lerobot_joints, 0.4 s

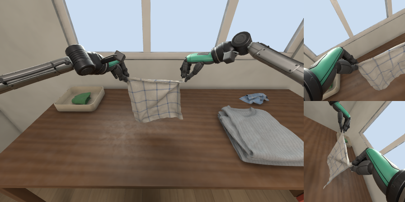R joints 89 46 -72 75 115 -57 -39, 619 -143 1126, 16 27 -95, 47 83 31, 0, tips 13 41 125, 21 51 126, 3 48 126, -13 47 122, -28 49 109. L joints 94 52 -83 104 50 -48 64, 621 114 1126, 35 -29 -89, -92 8 -38, 0, tips 14 -41 125, 22 -51 126, 4 -52 126, -13 -47 122, -28 -49 109. Torso joints 296. Base. Head 0 32. Camera 123 0 1367, 81 0 -59, 0 -100 0
{"right_j1.pos": 89.4, "right_j2.pos": 46.0, "right_j3.pos": -71.9, "right_j4.pos": 74.9, "right_j5.pos": 114.9, "right_j6.pos": -57.0, "right_j7.pos": -39.2, "right_grip.pos": 0, "right_thumb_x.pos": 13.4, "right_thumb_y.pos": 40.9, "right_thumb_z.pos": 125.3, "right_index_x.pos": 21.1, "right_index_y.pos": 50.6, "right_index_z.pos": 125.7, "right_middle_x.pos": 3.0, "right_middle_y.pos": 48.1, "right_middle_z.pos": 125.9, "right_ring_x.pos": -12.6, "right_ring_y.pos": 47.0, "right_ring_z.pos": 121.7, "right_little_x.pos": -28.0, "right_little_y.pos": 49.0, "right_little_z.pos": 109.2, "left_j1.pos": 93.6, "left_j2.pos": 51.5, "left_j3.pos": -82.9, "left_j4.pos": 103.7, "left_j5.pos": 50.3, "left_j6.pos": -47.9, "left_j7.pos": 63.6, "left_grip.pos": 0, "left_thumb_x.pos": 14.1, "left_thumb_y.pos": -40.7, "left_thumb_z.pos": 125.4, "left_index_x.pos": 22.4, "left_index_y.pos": -51.0, "left_index_z.pos": 125.9, "left_middle_x.pos": 3.7, "left_middle_y.pos": -51.8, "left_middle_z.pos": 125.6, "left_ring_x.pos": -12.7, "left_ring_y.pos": -46.9, "left_ring_z.pos": 121.7, "left_little_x.pos": -27.5, "left_little_y.pos": -49.2, "left_little_z.pos": 109.5, "t1.pos": 296.3, "forward.pos": 0.0, "left.pos": 0.0, "turn_left.pos": 0.0, "pan.pos": 0.0, "tilt.pos": 32.0}

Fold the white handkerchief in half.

{"right_j1.pos": 91.6, "right_j2.pos": 52.6, "right_j3.pos": -76.7, "right_j4.pos": 88.4, "right_j5.pos": 102.8, "right_j6.pos": -48.0, "right_j7.pos": -15.7, "right_grip.pos": 0, "right_thumb_x.pos": 16.2, "right_thumb_y.pos": 58.1, "right_thumb_z.pos": 119.0, "right_index_x.pos": 20.2, "right_index_y.pos": 41.4, "right_index_z.pos": 121.9, "right_middle_x.pos": 4.1, "right_middle_y.pos": 42.5, "right_middle_z.pos": 123.0, "right_ring_x.pos": -12.6, "right_ring_y.pos": 47.7, "right_ring_z.pos": 121.7, "right_little_x.pos": -27.8, "right_little_y.pos": 49.7, "right_little_z.pos": 109.2, "left_j1.pos": 93.5, "left_j2.pos": 53.4, "left_j3.pos": -82.7, "left_j4.pos": 106.6, "left_j5.pos": 51.4, "left_j6.pos": -48.4, "left_j7.pos": 62.7, "left_grip.pos": 0, "left_thumb_x.pos": 16.6, "left_thumb_y.pos": -59.0, "left_thumb_z.pos": 118.9, "left_index_x.pos": 20.2, "left_index_y.pos": -39.6, "left_index_z.pos": 122.0, "left_middle_x.pos": 4.7, "left_middle_y.pos": -47.0, "left_middle_z.pos": 123.4, "left_ring_x.pos": -12.7, "left_ring_y.pos": -46.4, "left_ring_z.pos": 121.7, "left_little_x.pos": -27.9, "left_little_y.pos": -50.0, "left_little_z.pos": 109.4, "t1.pos": 296.3, "forward.pos": 0.2, "left.pos": 0.0, "turn_left.pos": 0.0, "pan.pos": 0.0, "tilt.pos": 32.0}
